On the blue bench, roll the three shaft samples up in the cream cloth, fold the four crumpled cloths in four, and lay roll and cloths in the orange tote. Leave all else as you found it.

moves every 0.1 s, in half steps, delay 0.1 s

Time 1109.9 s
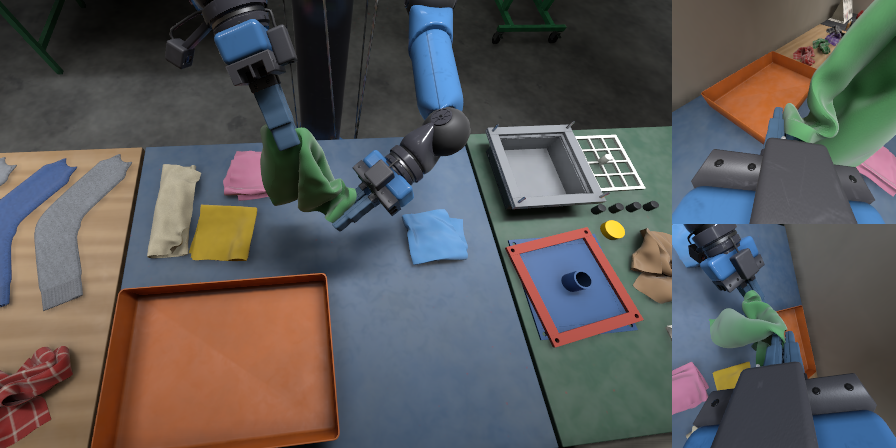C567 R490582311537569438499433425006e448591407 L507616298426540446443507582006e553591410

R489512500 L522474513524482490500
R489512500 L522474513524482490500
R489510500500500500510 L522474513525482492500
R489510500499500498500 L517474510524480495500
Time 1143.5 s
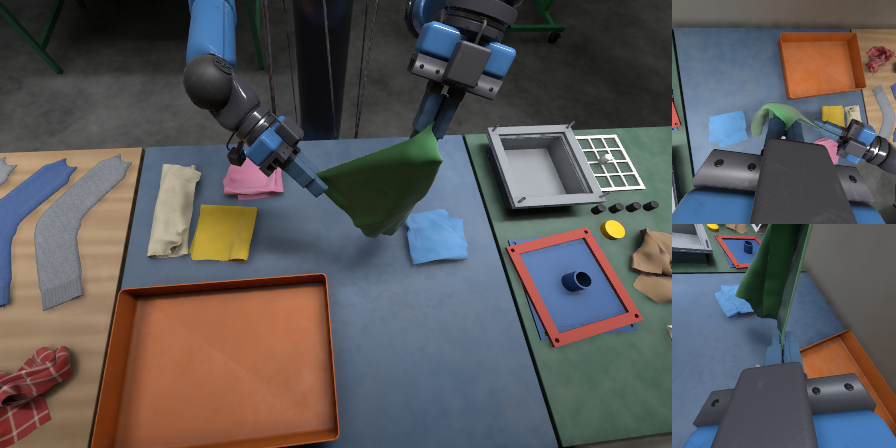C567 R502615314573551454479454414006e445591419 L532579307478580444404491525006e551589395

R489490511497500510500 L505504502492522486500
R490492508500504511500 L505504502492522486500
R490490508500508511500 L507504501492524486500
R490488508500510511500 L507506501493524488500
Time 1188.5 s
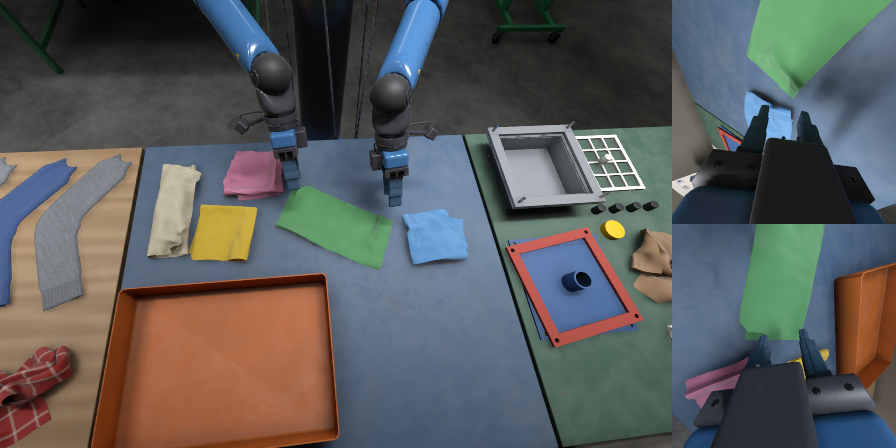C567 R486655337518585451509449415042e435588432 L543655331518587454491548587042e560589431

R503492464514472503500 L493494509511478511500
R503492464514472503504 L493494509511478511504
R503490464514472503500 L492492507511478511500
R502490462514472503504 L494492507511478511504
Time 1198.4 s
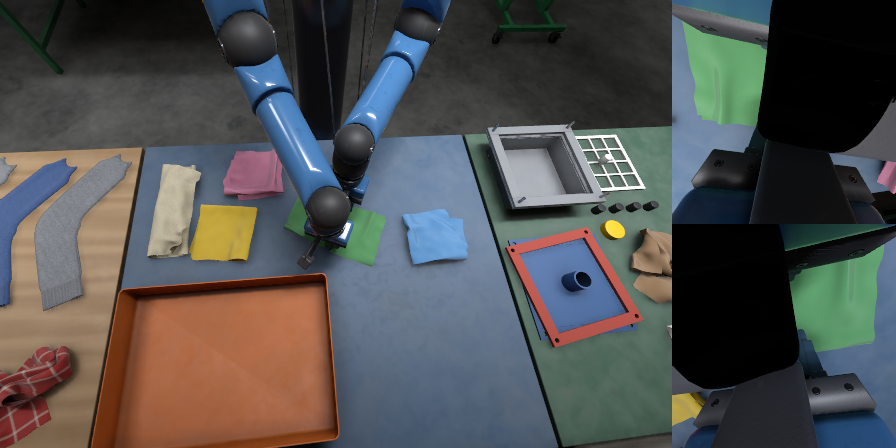C567 R506675311504599511594500466030e468593372 L514675332496599488406500534030e551606410

hold
R500504500500500500494 L501508502500500500493
hold
hold
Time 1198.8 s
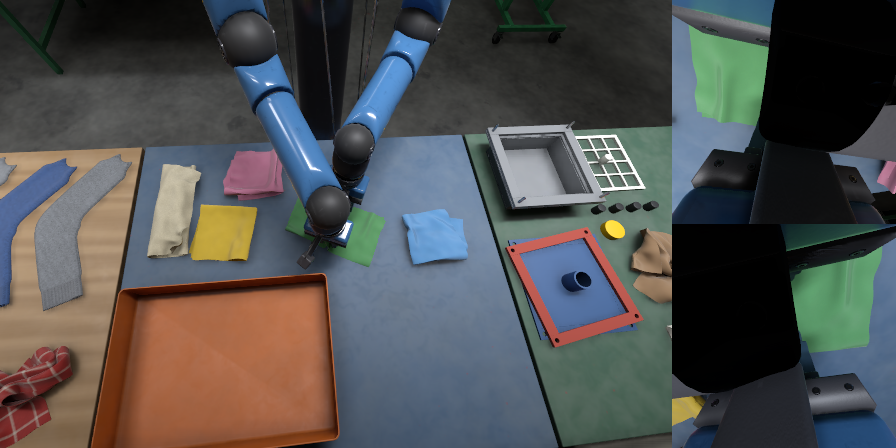C567 R507675311504599510594500466023e468593372 L514675332496599488406500534030e552606410

hold
hold
hold
R498504501503500501493 L503508501502500499494
hold
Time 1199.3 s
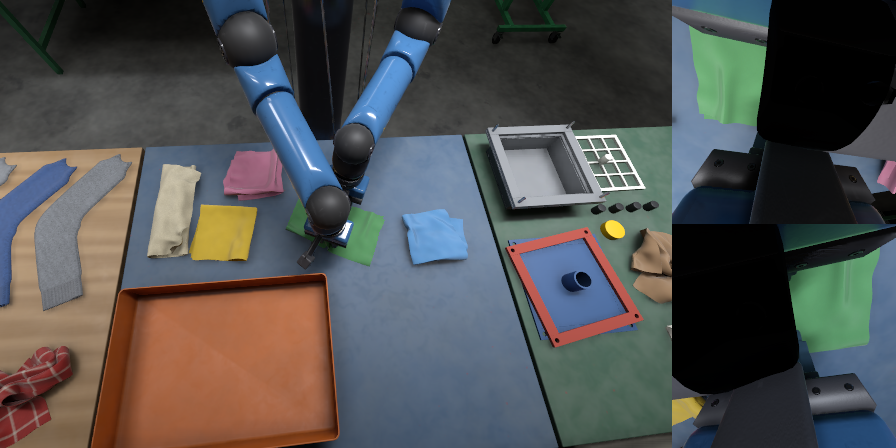C567 R507675311504599510594500466023e468593372 L513675332496599488406500534024e552606410

hold
R498504501500500500504
hold
hold
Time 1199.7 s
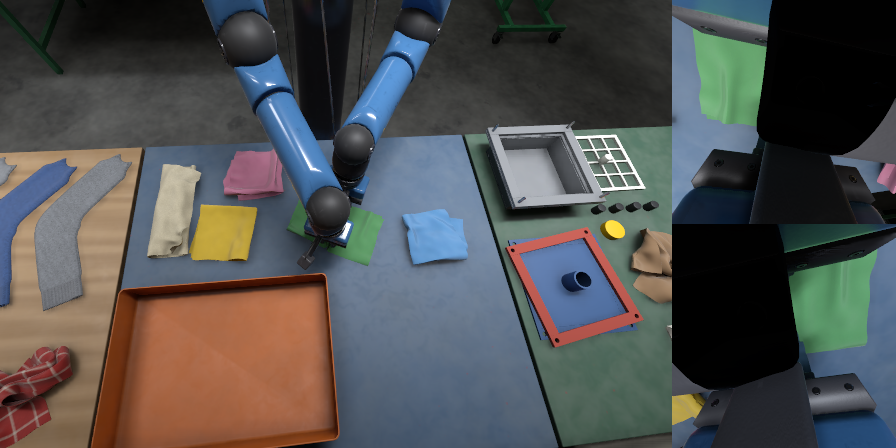C567 R506675311504599511594500466017e468593372 L514675332496599488406500534018e551606409

R500506500500500500494 L501508502500500500492
hold
hold
hold
hold
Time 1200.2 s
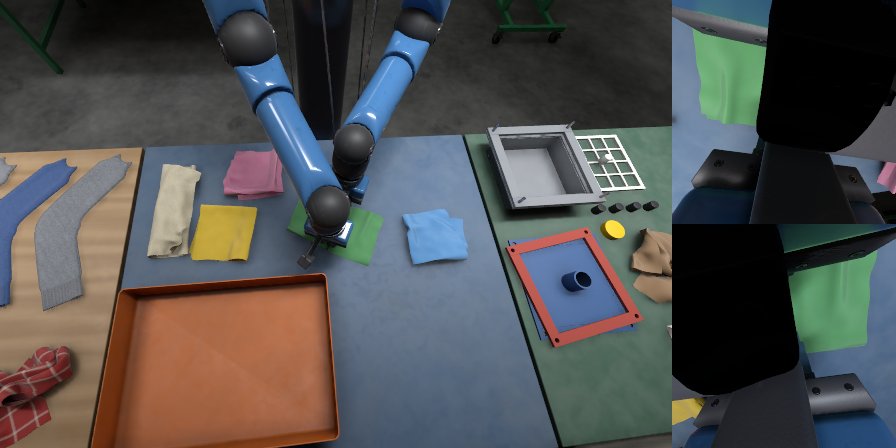C567 R506675311504599510594500466018e468593372 L513675332496599488406500534018e551606410

L503508501
hold
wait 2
R499500498 L499500498
hold
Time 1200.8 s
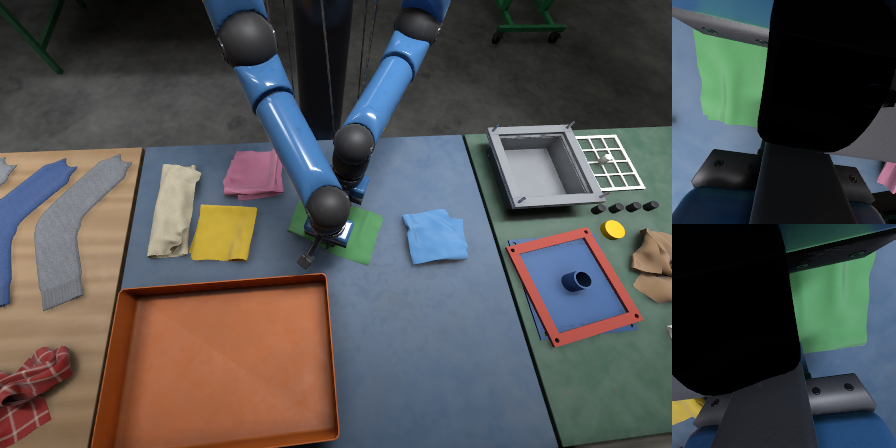C567 R506675311504599511594500466012e468593372 L513675332496599488406500534011e551606409

L501502497500500500503
R500502500
L501502502
hold
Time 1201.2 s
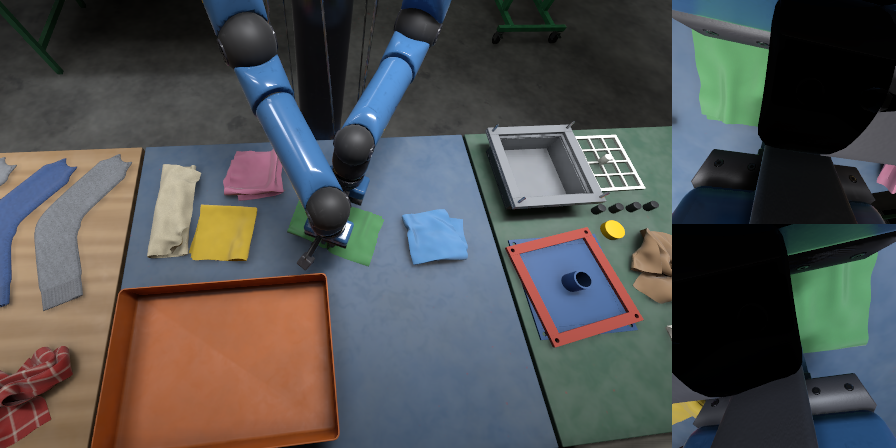C567 R506675311504599511594500466012e468593372 L514675331496599488406500534012e551606409

R500502500500500500494 L500502500500500500493
R500502500500500500494 L500502500500500500493
R500504500500500500494 L500502500500500500493
hold
hold
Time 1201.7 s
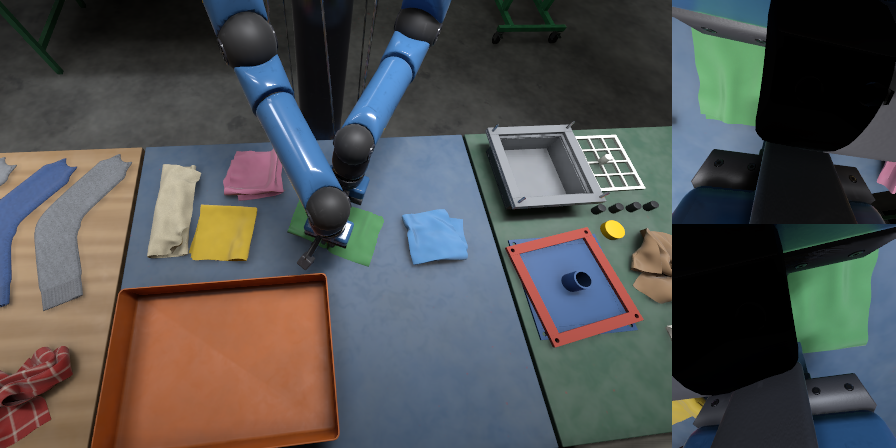C567 R507675311504599511594500466005e468593372 L513675331496599488406500534005e551606409

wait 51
R500498500 L501500502
R500494500 L501496502
R500488500 L501490502
R500484500 L501484502
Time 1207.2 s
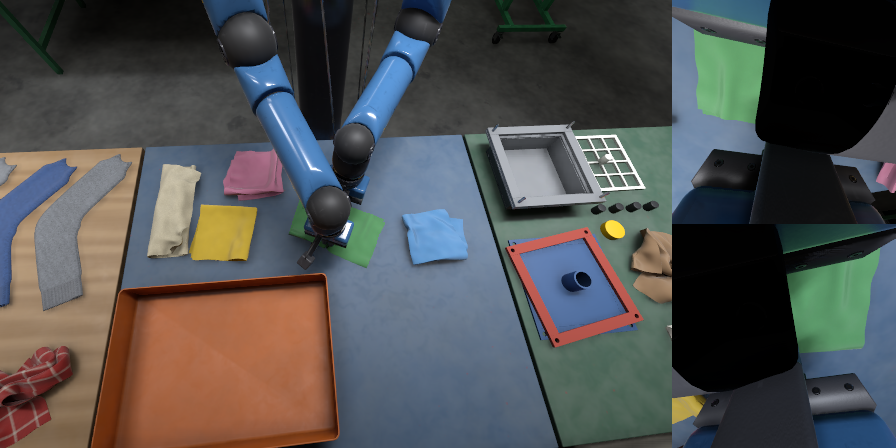C567 R507674311504599511594500466005e468593372 L514674332496599488406500534005e552606410

R500478500 L500478500
R498474501 L500476500
R500476500 L500478500
R499482498 L501482502
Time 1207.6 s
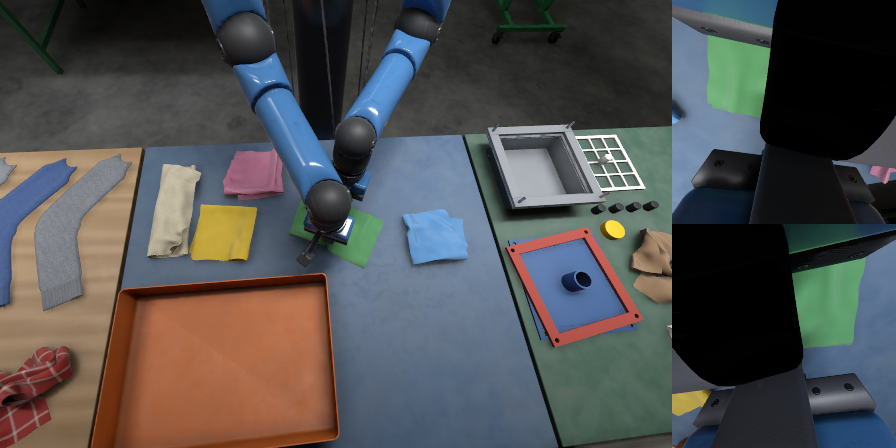C567 R506669311504599511594500466004e467594374 L514669332496599488406500534005e552606410

R499486498 L500486500502500499500
R500490500 L500490500
R500494500
hold
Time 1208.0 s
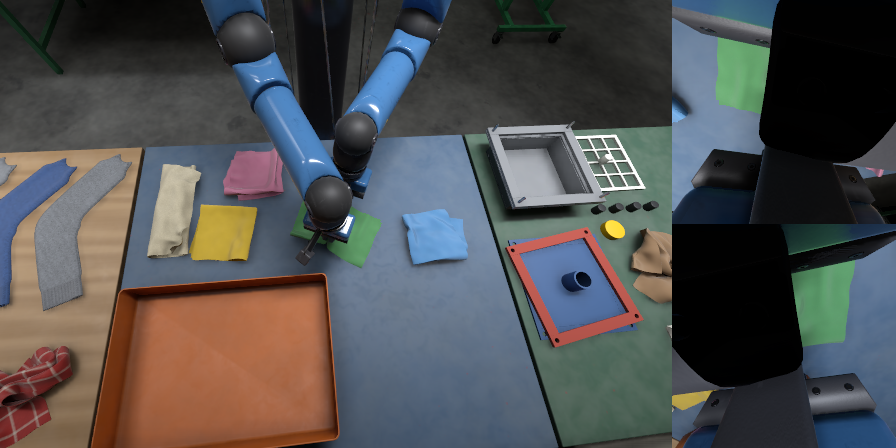C567 R506667311504599511594500466004e467594374 L514667332496599488406500534005e552606410

hold
R500496500 L500496500
R500492500 L500490500
R500486500 L500486500
R500482500 L501482502
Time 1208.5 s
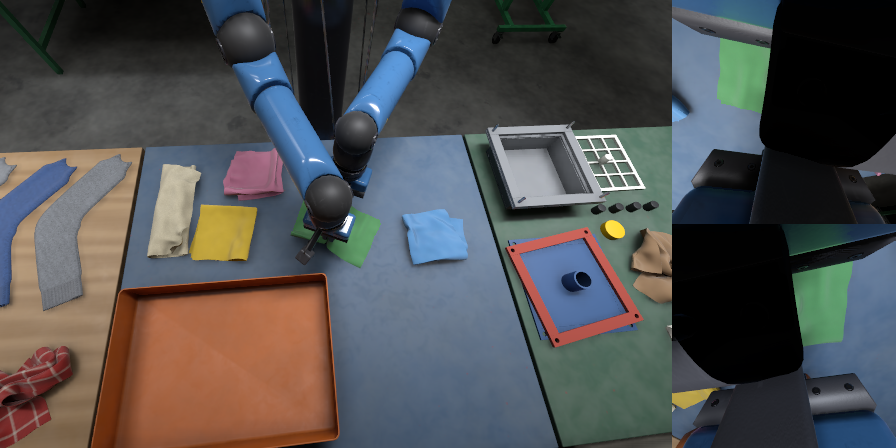C567 R506666311504599511594500466004e467594374 L514666331496599488406500534005e552606410

R500478500 L501476502
R500474500 L501474502
R500476500 L500476500
R500480500 L500480500
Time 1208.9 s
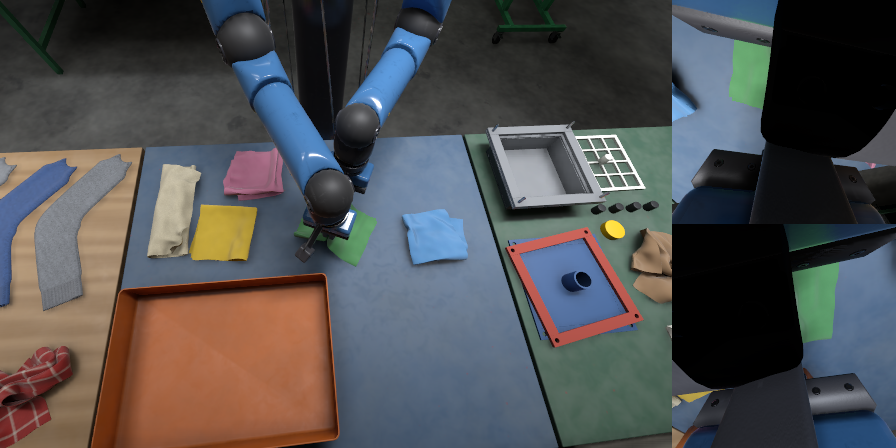C567 R506660311504599511594500466005e466595375 L514660332496599488406500534005e552606410

R500484500 L500486500
R500490500 L500490500
R500494500
hold
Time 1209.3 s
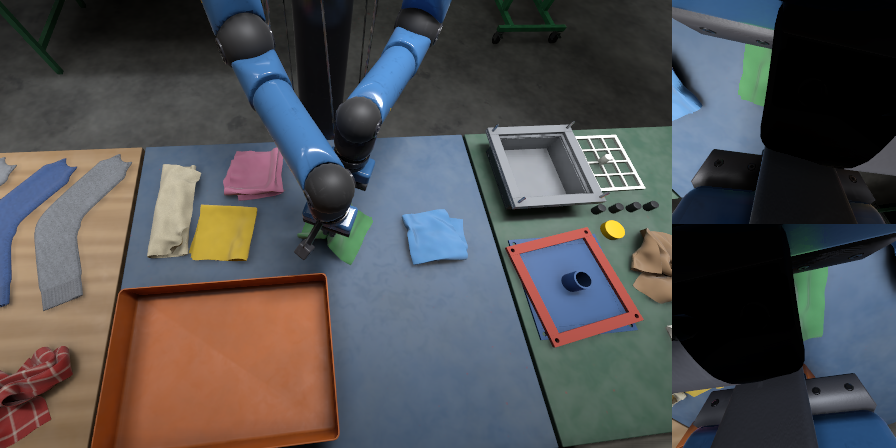C567 R506658311504599511594500466004e466595375 L514658332496599488406500534005e552606410

hold
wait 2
R500494500 L500494500
R500486500 L500486500
R499480498 L500478500
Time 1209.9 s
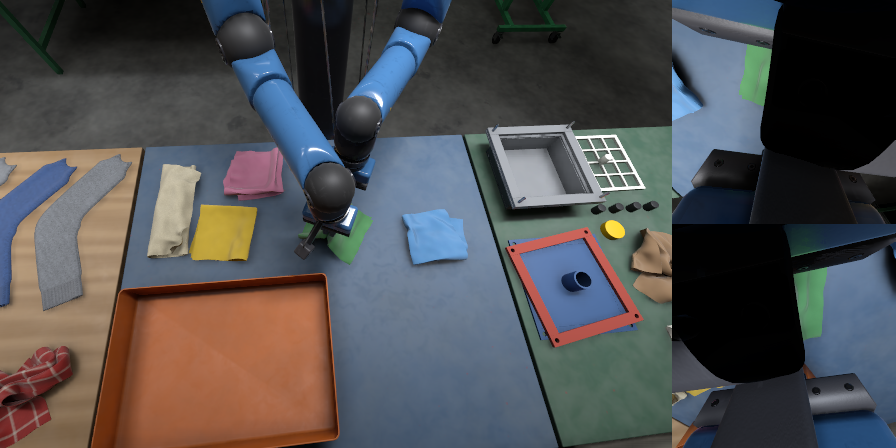C567 R506657311504599511594500466004e466595375 L514657331496599489406500534005e551606410

R499474498 L500474500500502500500
R499466498502502499500 L502468499
R499464498501504497500 L501464497499504498500
R499462496499504498500 L500460496499504498500
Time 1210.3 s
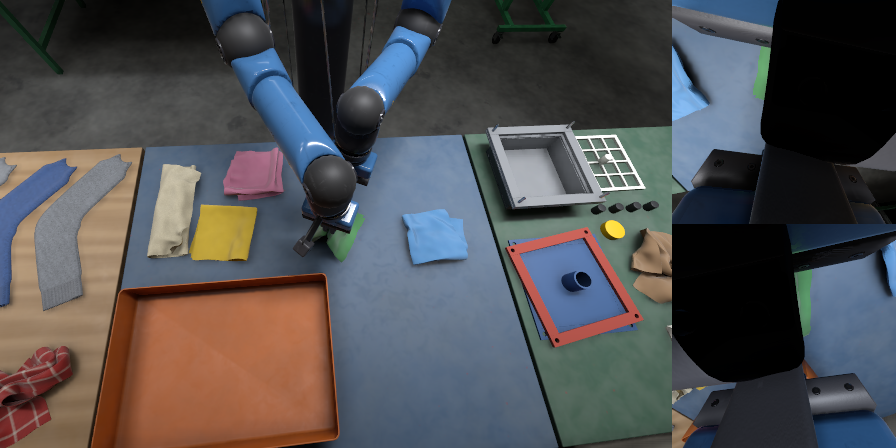C567 R506651311504599511594500465005e466595375 L514651331496599488406500535005e551606409

R496462495499506498500 L502462495499506496500
R495464493499510496500 L503466492498510494500
R493468492497514493500 L503468490500512494500
R493472492496516491500 L503472486497516493500
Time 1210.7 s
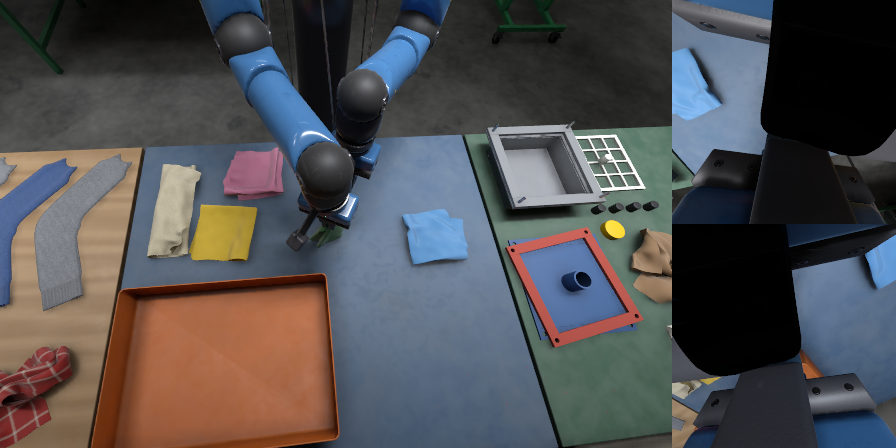C567 R506643310507599510592497461004e465595375 L514643330498599487408503540005e550606407

R490474491494518491500 L502474484496520489500
R489476489494520491500 L502476484496520489500
R489480489494522491500 L501478482494520491500
R490482491494520491500 L501482482494520491500
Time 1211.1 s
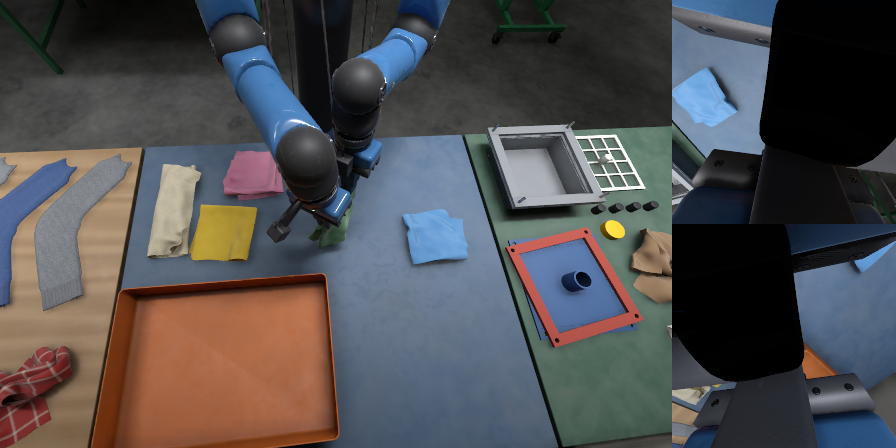C567 R504637308515599505585489449004e463596376 L515637326503599484415511551005e548606403

R490482491495518493500 L501484482494520491500
R489482489495518493500 L501484482495518493500
R489484489495518493500 L501484480495518493500
R489486489495518493500 L499484481495518493500
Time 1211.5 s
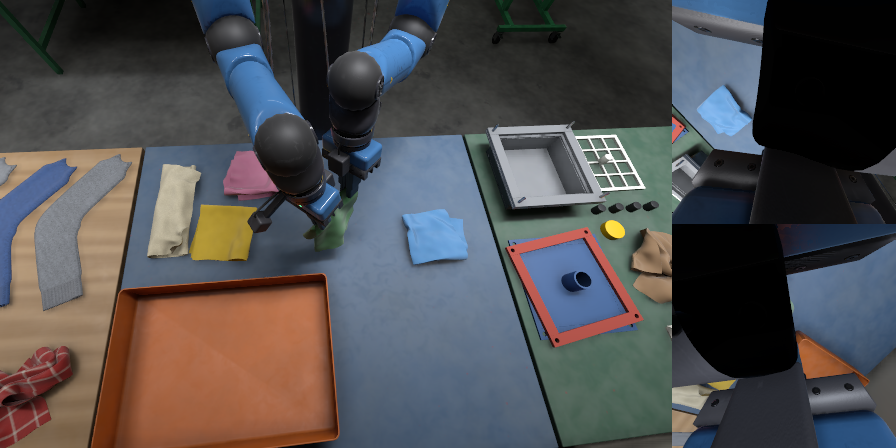C567 R501633305522598497575482436004e460598378 L515633322506598479425518564005e546605400

R487486490494520496500 L499486481496518495500
R487488490494520496500 L498488479494518496500
R487488488494518496500 L497488477493518494500
R486488486494518496500 L495488476493520494500
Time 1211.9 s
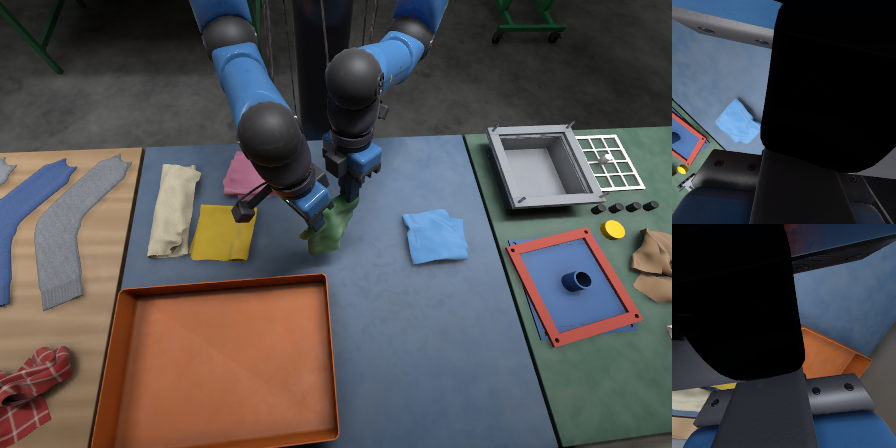C567 R499630303524597491565477428004e458599380 L515631318506597475434523572005e545605398

R485488484493518494500 L494488474494520496500
R487490484493518494500 L496488474494518496500
R487490484494520496500 L495488472494518496500
R486490482494520496500 L494490468491518495500
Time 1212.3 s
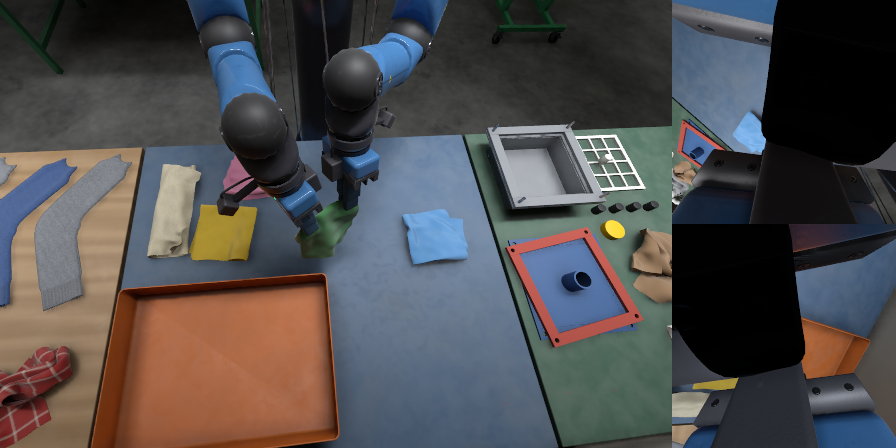C567 R496628300526595483554471421004e456600381 L514628312506595470447529580005e544604395

R485490478492520497500 L493490466491518495500
R483490474492520497500 L491490462492520497500
R484490470490520496500 L489490457490522497500
R483490468490520496500 L488492453490522496500
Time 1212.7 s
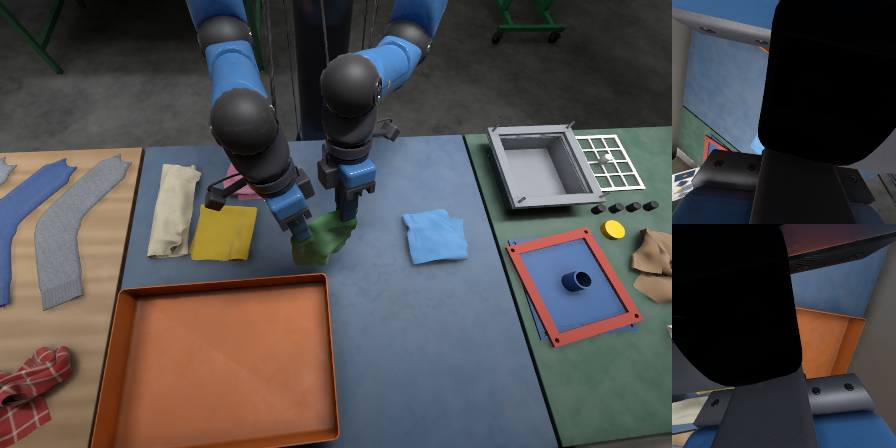C567 R493626295526593474540465415004e455600382 L512626305504593463460535584005e543603392

R482492466490520497500 L489490451490520496500
R483492464490520497500 L489490451490518497500
R483492462490518497500 L488492449491518499500
R484492461492516497500 L487494451493516499500
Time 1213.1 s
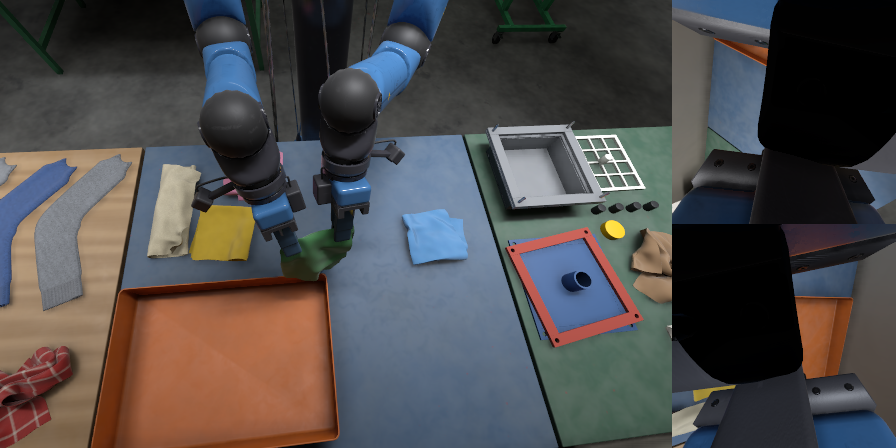C567 R489624288523590463526458413004e455600381 L509624294500590456474542587005e541601386

R484494461493514499500 L485494452492512497500
R484496459491510499500 L485494452493510499500
R484496459493508499500 L486494454493508499500
R484496459493508499500 L484494455493508499500
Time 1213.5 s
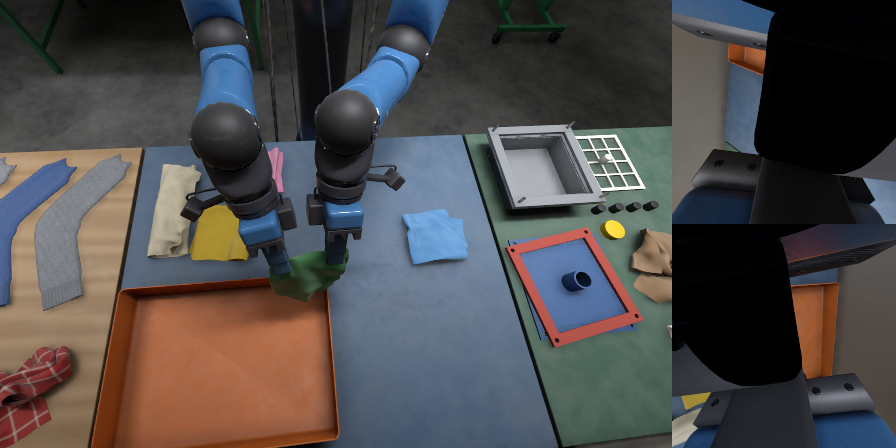C567 R485623278520587455516452414004e455598377 L506623282497587452484547587005e538598378

R483494457493506499500 L481496454494508500500
R481496458496506500500 L483496451494506500500
R480496456496506500500 L483496451494506500500
R482496455494506500500 L483496453494506500500
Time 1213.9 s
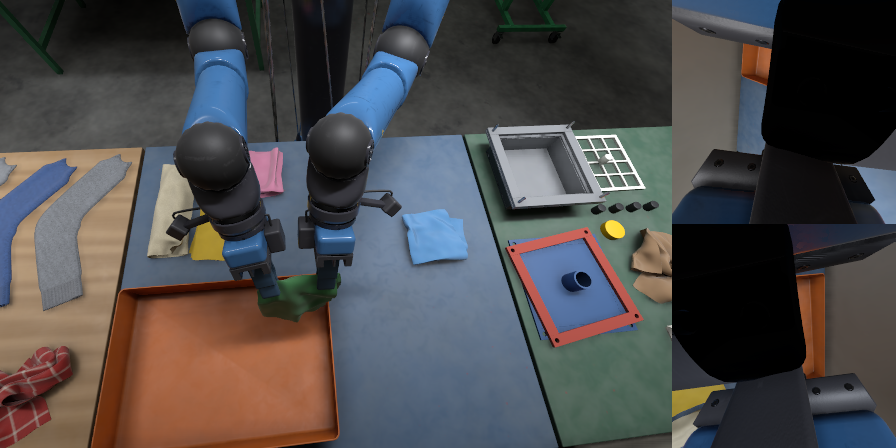C567 R481622268519585451511449415004e454595371 L502622271495585448489551585005e535594371

R484496455494506500500 L483498453496504500500
R484498455496504500500 L485496452496504500500
R486496454495504498500 L489496451493504499500
R492496454493502499500 L491496452493502499500
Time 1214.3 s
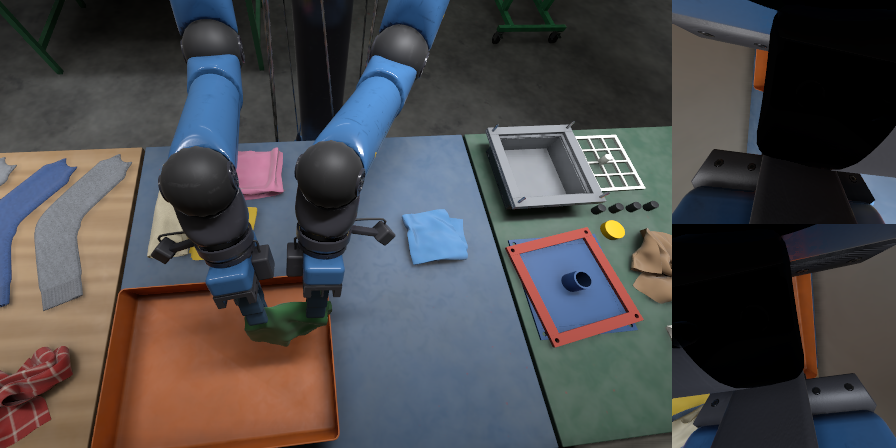C567 R478622259517583448509446416004e454592366 L499622262493584446492554584005e533590365

R495498455494502500500 L494496453494500500500
R497496454494500500500 L498496453494500500500
R498496453494500500500 L501498454494500500500
R503496454493500499500 L503498454493500499500
